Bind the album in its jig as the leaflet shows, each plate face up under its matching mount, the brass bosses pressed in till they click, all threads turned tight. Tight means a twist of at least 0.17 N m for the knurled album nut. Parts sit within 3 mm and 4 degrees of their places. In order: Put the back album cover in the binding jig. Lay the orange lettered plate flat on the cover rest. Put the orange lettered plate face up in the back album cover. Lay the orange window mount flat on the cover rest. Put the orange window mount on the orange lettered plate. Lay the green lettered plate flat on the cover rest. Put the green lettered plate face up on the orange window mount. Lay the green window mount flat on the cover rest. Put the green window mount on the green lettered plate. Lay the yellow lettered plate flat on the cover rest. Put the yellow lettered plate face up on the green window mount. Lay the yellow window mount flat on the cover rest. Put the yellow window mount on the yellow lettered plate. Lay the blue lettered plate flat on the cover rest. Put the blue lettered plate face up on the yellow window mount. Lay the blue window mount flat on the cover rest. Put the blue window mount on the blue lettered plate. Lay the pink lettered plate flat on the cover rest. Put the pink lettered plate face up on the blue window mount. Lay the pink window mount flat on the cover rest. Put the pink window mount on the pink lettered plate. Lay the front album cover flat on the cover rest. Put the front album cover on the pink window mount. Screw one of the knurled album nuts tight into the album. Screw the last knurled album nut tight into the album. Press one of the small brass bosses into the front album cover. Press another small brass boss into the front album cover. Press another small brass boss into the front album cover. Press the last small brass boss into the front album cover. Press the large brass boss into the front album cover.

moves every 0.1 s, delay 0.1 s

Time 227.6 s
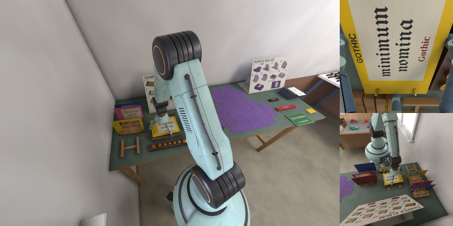C550 R487672363500600501475501403142t500411642i577545642m424544643e505533326 E457550

R500505500
R500505500
R500503500
hold
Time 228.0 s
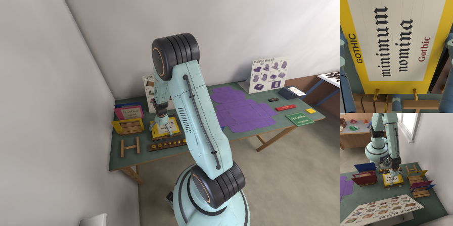C550 R487674363500600501475501403142t500411642i577544642m424544642e504535327 E457550

hold
Rt501502501i498498502
Rt500501500i499499500
Rt500499499i501501499m499501499
Rt500496497i503502497m497502497
Rt500493495i505503496m494503496
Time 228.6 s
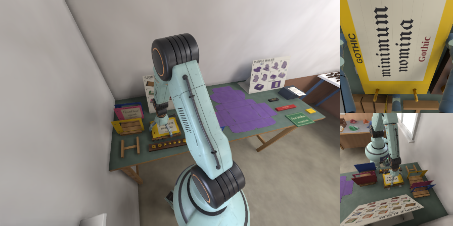C550 R487675363500600501475501403142t500410641i579546640m423545641e504535327 E457550

Rt500491494i507503495m493504495
Rt500494496m494503496
Rm496502497
R500499500i501501499
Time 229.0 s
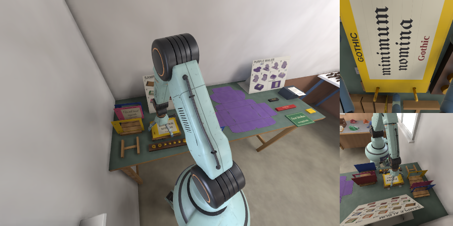C550 R487675363500600501475501403142t500402635i585548636m417548637e504535327 E457550

R500492500m498501499
R500485500
R500478500
R500474500
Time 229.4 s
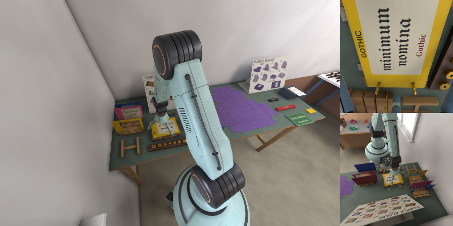C550 R487668363500600501475501403142t500401635i585549636m414549635e506531323 E457550

R500479500
R500486500
R500493500
hold
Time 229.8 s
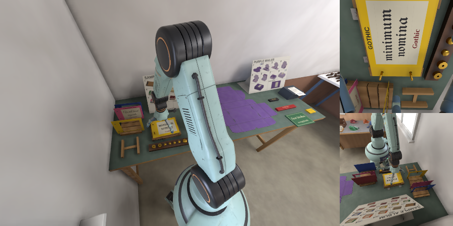C550 R487662363500600501475501403142t500401635i585549636m414549635e508527319 E457550

hold
R499498500m501499501
R496491496500505499500t500511508i491495508m510494508
R492482491500511499500m510494508
R488471484499516499500t500510508i490494508m510494508
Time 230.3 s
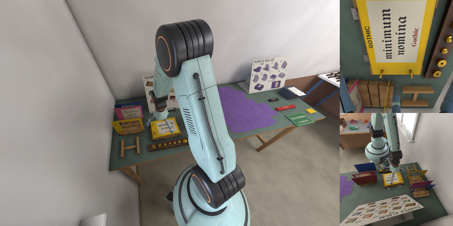C550 R486659361501600501470501405142t500407639i582547639m419547639e509525316 E457550

R484463480499521499500t500509506i488493506m510494506
R481460479499525499500t500509504i488493504m511494504
R478459479499529498500t500510502i490494502m511494502
R474462483499534498500t500507500i488493500m511494500
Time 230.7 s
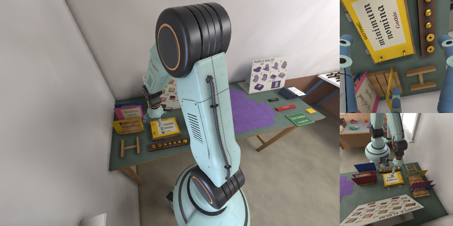C550 R480645354502600500444501417142t500417647i570540646m429540646e511518305 E457550

R471468488499538498500t500505500i489494500m510494500
R469477495499540497500t500504500i490494500m510494500
R468484501500542497500t500509500i489494500m510494500
R468493506500542497500t500509499i489494500m510494500
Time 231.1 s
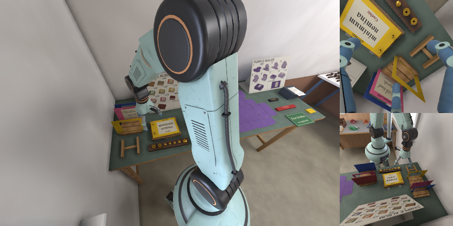C550 R468630348505600498408504460121t500426647i556532646m443533647e511516299 E457550

R470498509500541497500t500510499i489494500m510494500
R469501511501541497500t500509500i489494500m510494500
R469502512502541496500t500509500i489494500m510494500
R469502512502541496500t500509500i490494500m511494500
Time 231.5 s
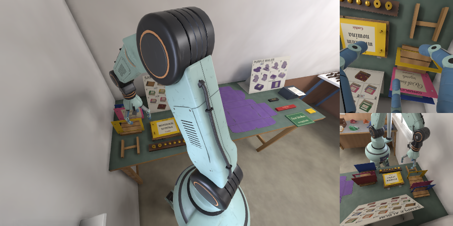C550 R454628351508600495403509523093t500438646i543525646m455526647e502521304 E457550

R469501512503541496500t500510500i490494500m511494500
R469501511503541496500t500510500i490494500m511494500
R469503511503541496500t500510500i490494500m511494500
R472508511503538496500t500512500i490494500m511494500
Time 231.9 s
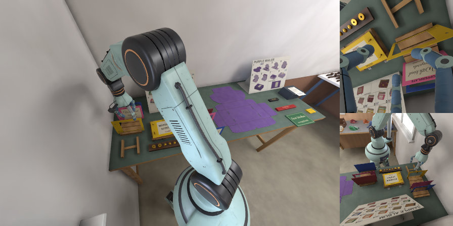C550 R440629356511599493436513576066t500450647i531518647m467519647e492530310 E457550

R476513509503533496500t500512500i491495500m510494500
R485517506503521498500t500512500i496497500m505497500
R494518503502508499500t500512500i496498500m504498500
R499511500500502500500t500512500
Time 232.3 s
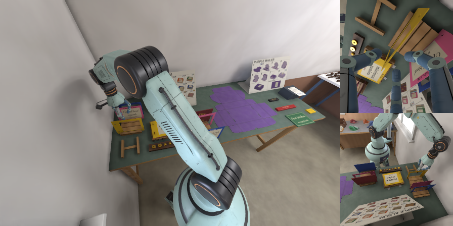C550 R430635360513599491480511597039t500466647i521512647m479512647e483540315 E457550

R500504500t500503499i494497498m506496498
Rt500513494i481489490m519489490
Rt500505499i495497498m505497498
R500501500t500513496i488493493m512493493
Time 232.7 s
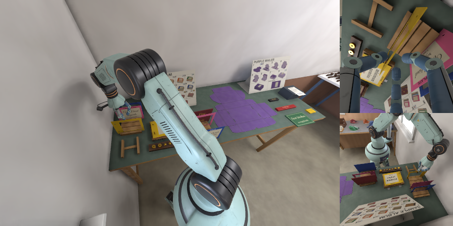C550 R429637360513599491481512597013t500479644i510506642m490506642e483540316 E457550

R500506498502500501500t500497503i511506505m489506505
R500512497503500501500
R500514497503500500500
R500516498502500500500m495503502
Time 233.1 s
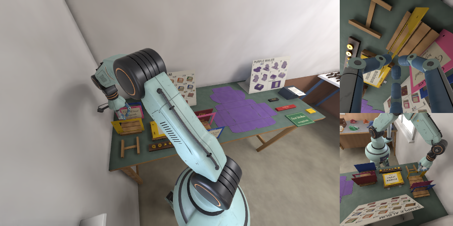C550 R429640360512599493480509598019t500480645i514508644m486508645e483540315 E457550

R500515499
R500512500
R500507500
hold
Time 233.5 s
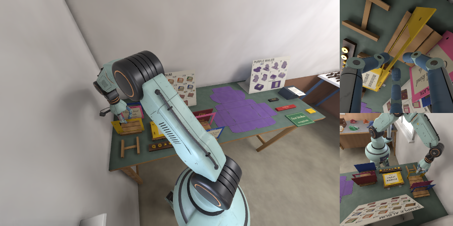C550 R429646359512599495481508598028t500478646i519511646m481511647e481542316 E457550

hold
hold
Rt500504500i496498500m504498500
hold
Rt500504500m504498500
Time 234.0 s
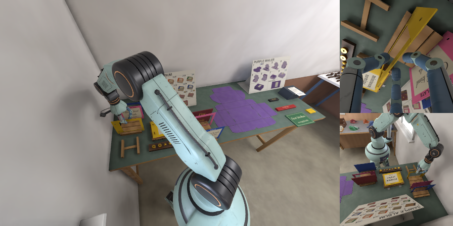C550 R429647359512599495480507598024t500480646i518510646m482510647e481542316 E457550

Rt500504500i496498500m505498500
Rt500504500i496498500m504498500
Rt500504500i496498500m505497500
Rt500504500i496498500m505497500
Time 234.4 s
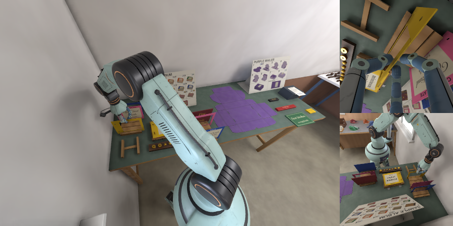C550 R429647359512599495480507598013t500485646i512507646m488507647e481542316 E457550

Rt500504500i496498500m505497500
Rt500504500i496497500m505497500
Rt500504500i496497500m505497500
Rt500499500i496497500m503498499
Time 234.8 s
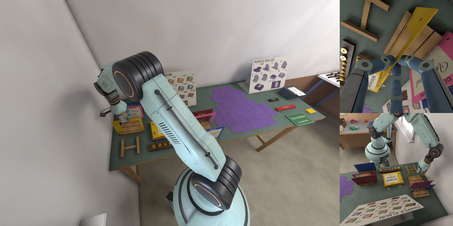C550 R429647359512599495480507598004t500489647i509505647m492505647e481542316 E457550

Ri495497500m500499499
R500500500t500504498i496498498m505496497
Rt500510496i491495493m512493493
Rt500515493i486492489m518490489
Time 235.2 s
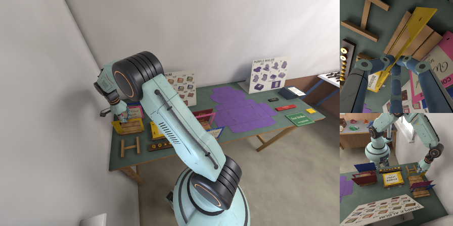C550 R429646359512599495480507598001t500489647i506504647m494503647e481542316 E457550

Rt500514493i485491489m518490488
R500494500
R500482500
R500468501
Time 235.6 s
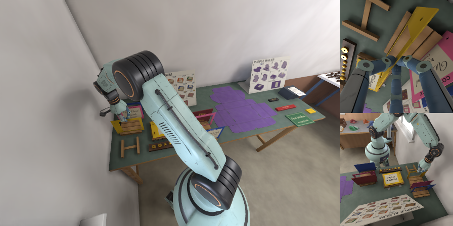C550 R429644359512599495480507598000t500490646i506504646m495503646e482542316 E457550

R500456501
R500447501
R499442501
R498447506501501502500
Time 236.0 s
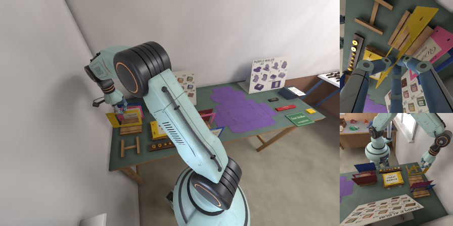C550 R429624359511599495480507598000t500490646i506503646m495503646e486535312 E457550

R496460515502503506500
R497483511505497508500
R498506496510483508500
R501511474513469504500
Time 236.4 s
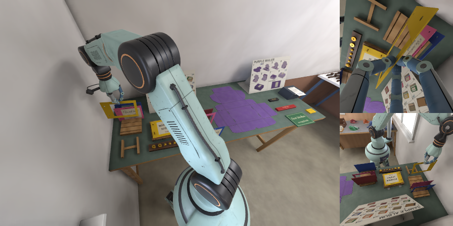C550 R428611363502600501476499597000t500490646i506504646m495503646e491530309 E457550

R505503455515460497500
R507495445515457490500
R508492442514457485500
R508492444512458482500
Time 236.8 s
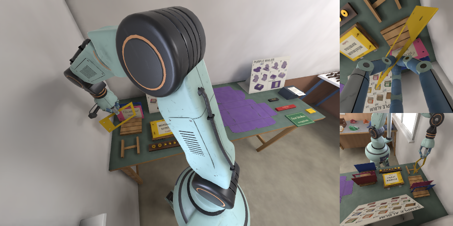C550 R431611341502596527419486557000t500490646i506503646m495503646e501517291 E457550

R508493444512458480500
R508498449511459479500
R507503457510459479500
R505510467509460479500
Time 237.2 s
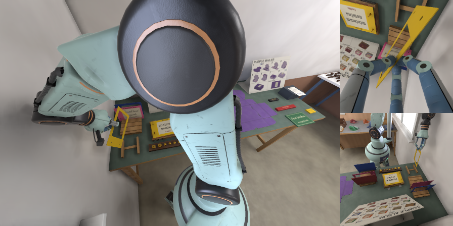C550 R434610321506589546400506503000t500490646i506503646m495503646e505514282 E457550

R504517477509461480500
R503524486509460480500
R502529495510461481500
R501533502511462482500
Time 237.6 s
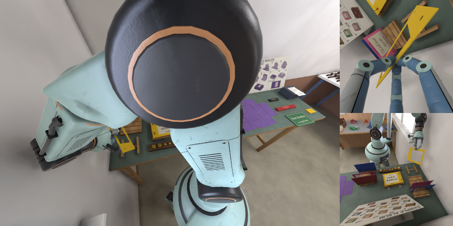C550 R436620313497578563428542445000t500490646i506503646m495503646e503514277 E457550

R500536505512463482500
R500536505514465481500
R501536505516466480500
R501538506517468480500
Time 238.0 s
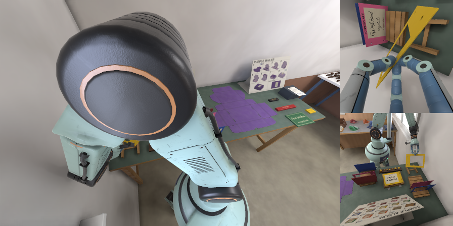C550 R436635316481566573481570431000t500490646i506503646m495503646e491520276 E457550

R501541506518471480500
R500538504515479485500
R500532502508489492500
R501521502
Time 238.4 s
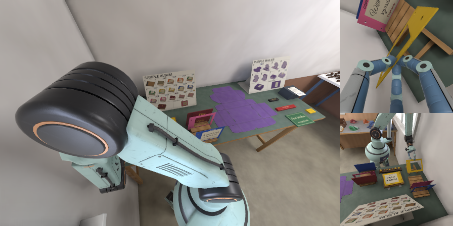C550 R436651317470556578519583448000t500490646i506503646m495503646e474533275 E457550

R501509501501500500500
R500502500
hold
hold
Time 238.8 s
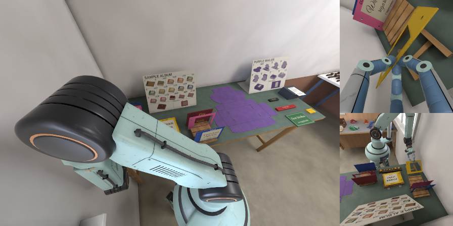C550 R435654318470555578520584449000t500490646i506503646m495503646e471535275 E457550

R502506497t500511495i487493492m514491491
R504512492501499500500t500509495i489494493m512493492
R504515490t500508496i491495494m511493493
R504516490i492495495m510494494
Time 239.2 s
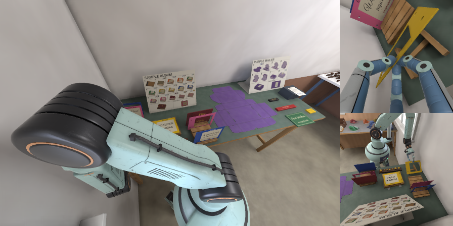C550 R437658315470554578520584450000t500490646i506504646m495503647e467539273 E457550

R503516491t500507496m509494494
R503517492t500506497m509494495
R503518493i493496496
R502518495m508495495
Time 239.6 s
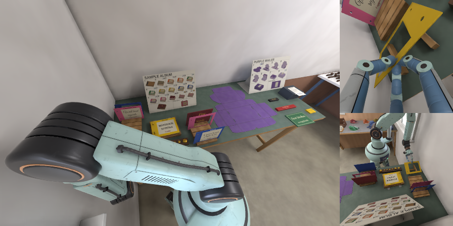C550 R438665312470554578520584450000t500490646i506504646m495504647e463544270 E457550

R502518496
R501518496
R501518497
R501515498i494495496
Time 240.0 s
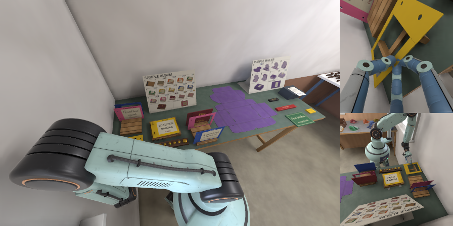C550 R439674310470554579520584450001t500490646i507505647m495505647e457554267 E457550

R500509499t500505498m508494495
hold
hold
hold
Rt500504498i495496496m506495495
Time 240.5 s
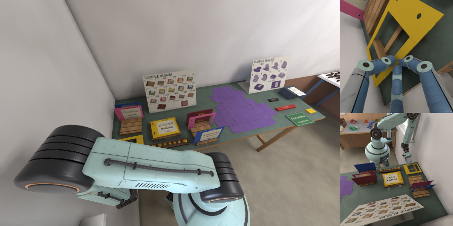C550 R439676309470554579520584450001t500490646i507506647m495505647e455556267 E457550

Rt500499499i501499498m499499498
Rt500492500i508503499m491503499
Rt500491501i510504500m489504500
Rt500491501i510504501m489505500
Rt500496501i505502501m494503501
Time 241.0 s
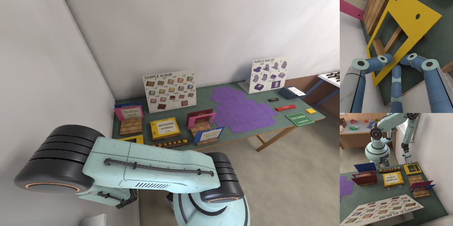C550 R439676309470554578520584450020t500481647i515509646m485509646e455556267 E457550

Rt500499500m498501500
hold
R502501496
R504503490
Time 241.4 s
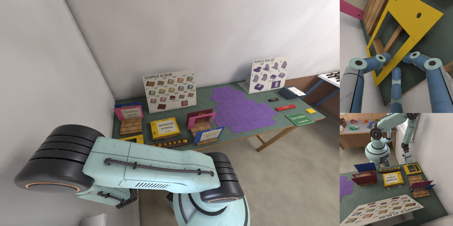C550 R439676309470554578520584450024t500480647i517510647m483510647e455556266 E457550

R505499486
R505490485
R504483488
R503481493
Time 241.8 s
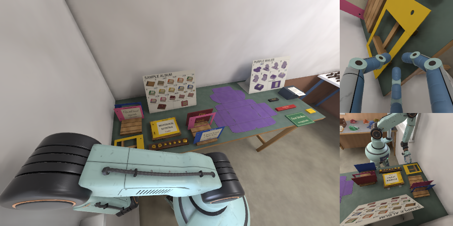C550 R441672303469554578520584450024t500480647i517510647m483510646e458552261 E457550

R501485497
R500493499
hold
R500500500
